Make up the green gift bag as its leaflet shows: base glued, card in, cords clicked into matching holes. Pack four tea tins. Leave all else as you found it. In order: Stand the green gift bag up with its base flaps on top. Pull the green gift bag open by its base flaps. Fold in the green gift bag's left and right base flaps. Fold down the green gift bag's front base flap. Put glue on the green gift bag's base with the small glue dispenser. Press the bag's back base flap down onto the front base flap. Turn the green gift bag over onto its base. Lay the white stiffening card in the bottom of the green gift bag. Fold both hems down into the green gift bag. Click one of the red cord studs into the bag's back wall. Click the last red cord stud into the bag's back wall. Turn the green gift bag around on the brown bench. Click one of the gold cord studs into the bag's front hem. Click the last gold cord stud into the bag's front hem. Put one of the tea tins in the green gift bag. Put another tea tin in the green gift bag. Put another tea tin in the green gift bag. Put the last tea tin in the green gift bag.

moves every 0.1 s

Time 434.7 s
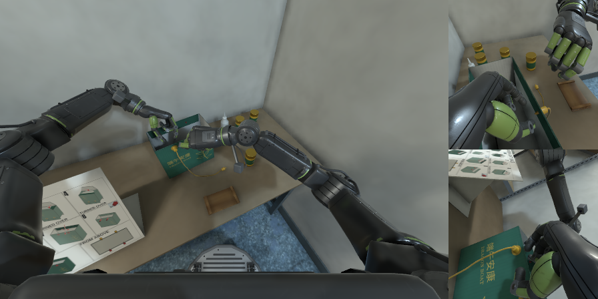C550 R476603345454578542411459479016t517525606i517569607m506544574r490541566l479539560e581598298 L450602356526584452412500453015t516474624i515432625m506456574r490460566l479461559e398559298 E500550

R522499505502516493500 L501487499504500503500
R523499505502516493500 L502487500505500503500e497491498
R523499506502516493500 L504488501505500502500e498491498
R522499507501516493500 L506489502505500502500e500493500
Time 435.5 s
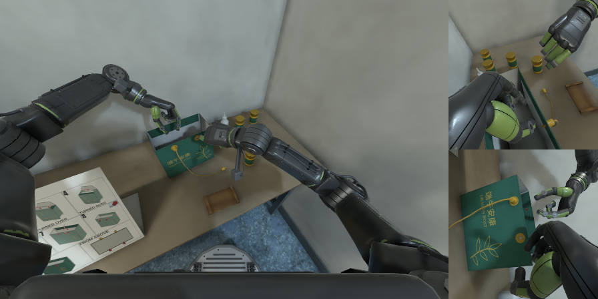C550 R496603352496581559405479524016t517525606i517569607m506544574r490541566l479539560e586599295 L455594360522589459412500452015t516474624i515432625m506456574r490460566l479461559e397553299 E500550

R516510505502516493500 L513496508496498498500
R513515504502516493500 L514497507496499498500
R510519503502516493500 L514497506497499498500
R507523501502516493500 L513498506497499498500
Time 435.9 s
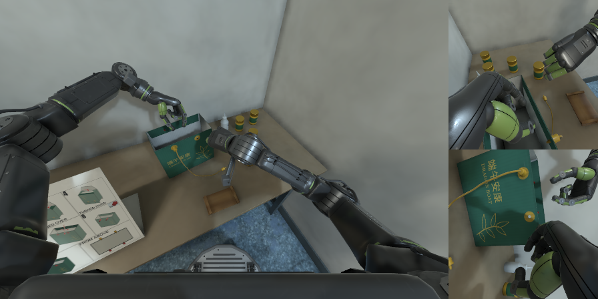C550 R502611354519579559412487546016t517525606i517569607m506544574r490541566l479539560e582603293 L460593363526585455413500450015t516474624i515432625m506456574r490460566l479461559e403554303 E500550

R504527501502517493500 L514498507497499498500
R502532500501517493500 L514498507497499498500
R500535500501516493500 L514498507497499498500
R499537500502516492500 L514499507497499499500
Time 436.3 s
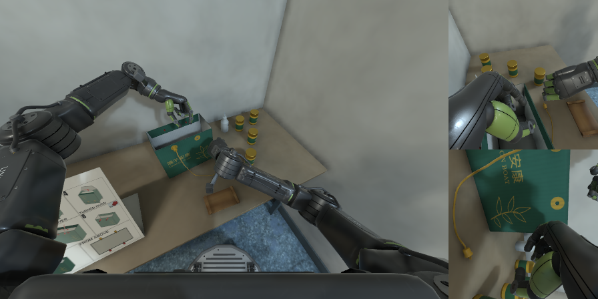C550 R503626354542575552426495567016t517525606i517569607m506544574r490541566l479539560e573610290 L466592367529582451414500449015t516474624i515432625m506456574r490460566l479461559e410555308 E500550

R499539500502516492500 L514499506497499499500
R499539500502516493500 L514498506497499498500
R499536500501515494500e474505495 L513498506498499498500
R499522499501509496500 L509498503
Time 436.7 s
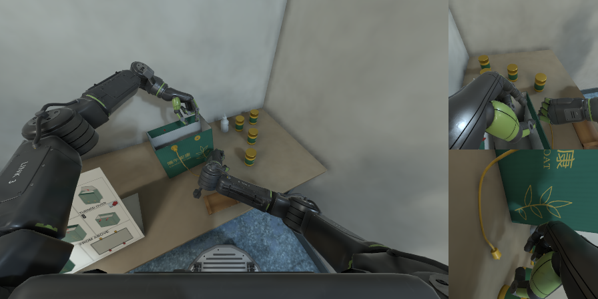C550 R503643354560568542443500582016t517525606i517569607m506544574r490541566l479539560e560614286 L472592370532579448415500448015t516474624i515432625m506456574r490460566l479461559e418555311 E500550

hold
hold
hold
hold
hold
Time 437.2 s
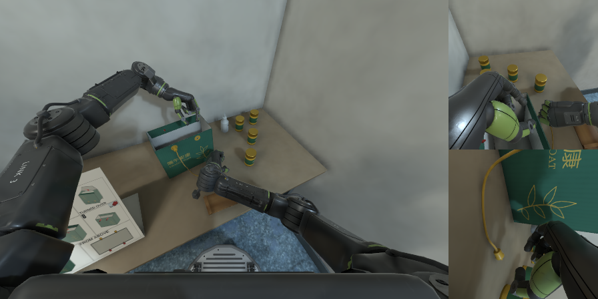C550 R503643354560568542443500582016t517525606i517569607m506544574r490541566l479539560e559614286 L472592370532579448415500448015t516474624i515432625m506456574r490460566l479461559e419555312 E500550

hold
R501513501501506500500
R501527502501511499500
R500526501501508499500
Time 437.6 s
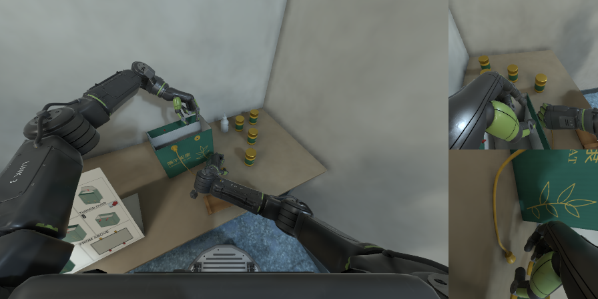C550 R504651355565567536452500588016t517525606i517569607m506544574r490541566l479539560e555615285 L472592370532579448415500448015t516474624i515432625m506456574r490460566l479461559e419555312 E500550

R500519500
R501510499
hold
hold
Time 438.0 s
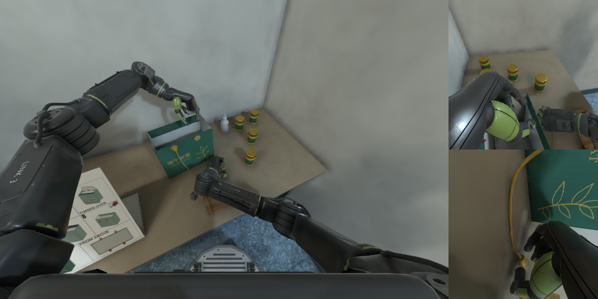C550 R504655355565567536453500588016t517525606i517569607m506544574r490541566l479539560e553616284 L472592370532579448415500448015t516474624i515432625m506456574r490460566l479461559e419555312 E500550

hold
L500499499499500500500
R500500499
R501502499 L502499498
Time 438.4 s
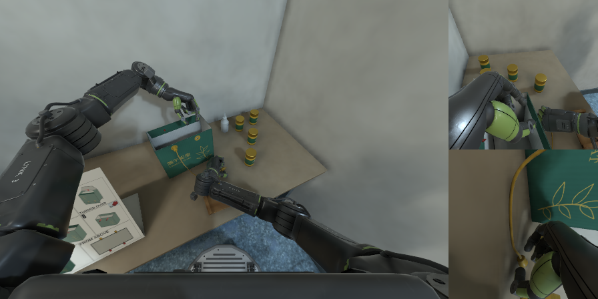C550 R503655355565567536452500588016t517525606i517569607m506544574r490541566l479539560e553616284 L472592370532579447415500448015t516474624i515432625m506456574r490460566l479461559e419555312 E500550

R501503499
R501503499
R500502499
R501503498499500500500
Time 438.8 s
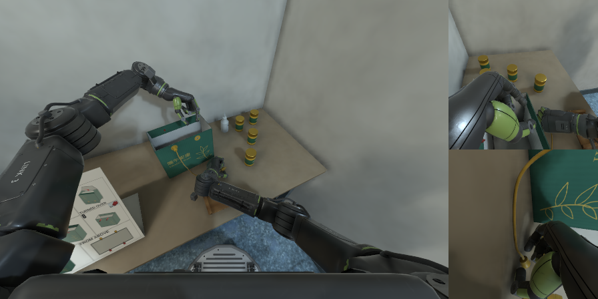C550 R503656355565567536452499588017t516525606i517569607m506544574r490541566l479539560e553616284 L472592370532579447415500448015t516474624i515432625m506456574r490460566l479461559e419555312 E500550

R501499499
R501499499500500500500
hold
hold
hold
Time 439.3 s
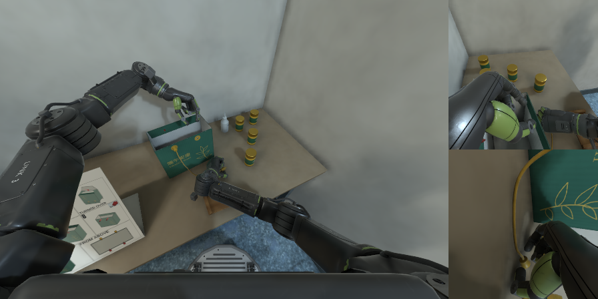C550 R503656355565567536452500588016t517525606i517569607m506544574r490541566l479539560e553616284 L472592370532579447415500448015t516474624i515432625m506456574r490460566l479461559e419555312 E500550

hold
R501499498499502500500t501505500i501495500
R501498498
hold
R501499499500501500500i500495500
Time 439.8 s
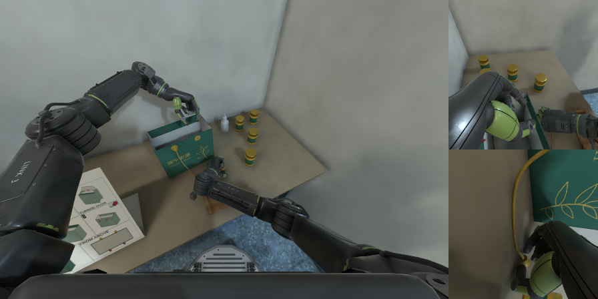C550 R504656354566567534454501589010t517529606i518565607m506544574r490541566l479539560e552616283 L472592370532579447415500448015t516474624i515432625m506456574r490460566l479461559e419555312 E500550

Rt500501500i500495500
Rt500497500
Ri501495500
Ri501495500
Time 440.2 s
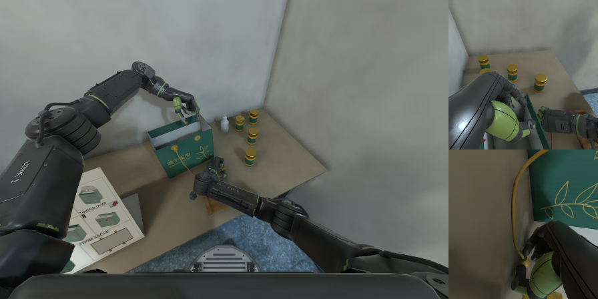C550 R504656354566567533455501589009t517528606i518560608m506544574r490541566l479539560e552616284 L472592370532579447415500448015t516474624i515432625m506456574r490460566l479461559e419555312 E500550

hold
Rt500499500i500495500
Ri500495500
hold
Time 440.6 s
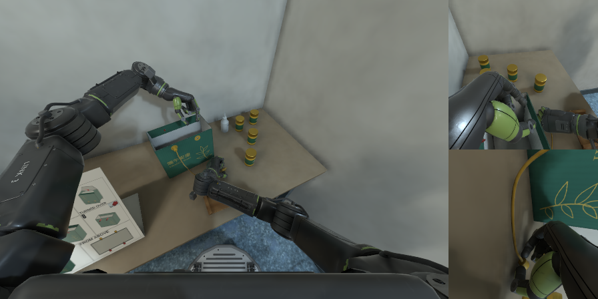C550 R504656355566567533455501589008t517527606i519555608m506543574r490541566l479539560e552616284 L472592370532579447415500448015t516474624i515432625m506456574r490460566l479461559e419555312 E500550

Rt500501500i500499500
Rt500504499i500498498m500500499r500500499l500500499
Rt500507498i501496497m500500497r500500497l500500497
Ri501495497l501500497
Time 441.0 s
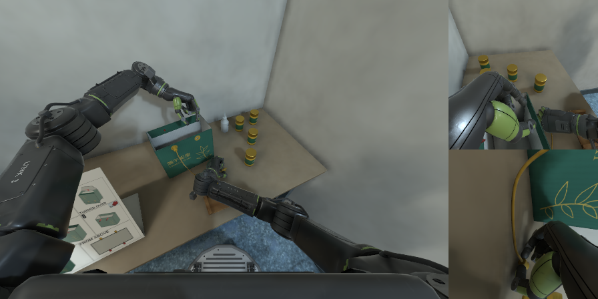C550 R504656354566567533455501589005t517529606i519554607m506544573r490541565l479539559e552616284 L472592370532579447415500448015t516474624i515432625m506456574r490460566l479461559e419555312 E500550

Rt500503499i501496498m500500497r500500497
Ri501494497m500500497r500500497l501501497
Rt500502498m500500497
Rm500500497r500500497
Rm500500497r500500497l500500498
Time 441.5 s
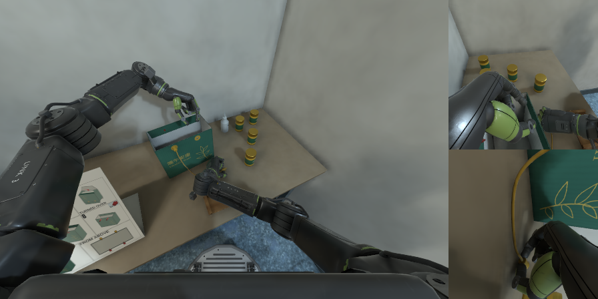C550 R504656354566567533455501589004t518531606i519555608m506544568r490540561l479540555e552616284 L472592370532579447415500448015t516474624i515432625m506456574r490460566l479461559e419555312 E500550

hold
Rm500500497r500501497l500500498
hold
hold
Rm500501498r499501499l500501499
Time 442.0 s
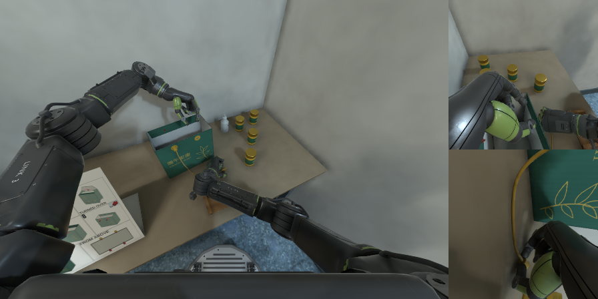C550 R504656354566567533455501589004t518531606i519555608m506544564r490541557l479540552e552616284 L472592370532579447415500448015t516474624i515432625m506456574r490460566l479461559e419555312 E500550

Rt500504498i501493496
Rr500501499
Rr500501499l500501499
hold
hold
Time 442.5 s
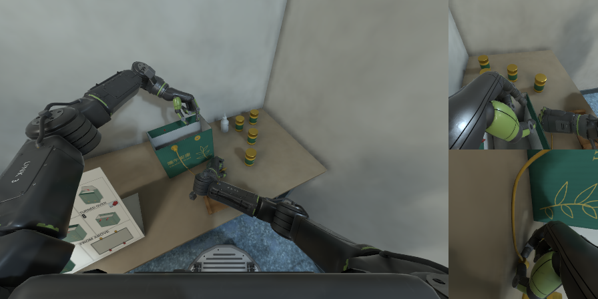C550 R503656354566567533455501589004t518531607i519555608m506545563r490542556l478541551e552616284 L472592370532579447415500448015t516474624i515432625m506456574r490460566l479461559e419555312 E500550

R502493500 L501501499
R502484500 L501502499
R501471500 L501503498
R500461500500499501500t499500498i501495497 L501503498
